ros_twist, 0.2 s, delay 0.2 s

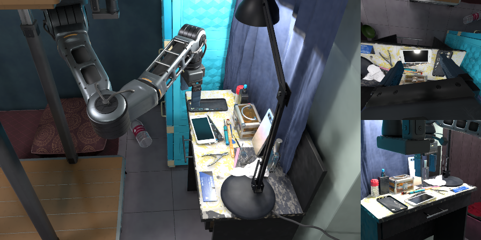R 703 -101 155, 0 0 -100, -27 96 0, 94. Camera 603 -993 864, 5 73 -68, 100 -7 1

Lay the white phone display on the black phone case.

twist: {linear: {x: 0.029, y: -0.009, z: -0.045}, angular: {x: -0.01, y: 0.01, z: 0.70}}
gripper: {position: 0.094}
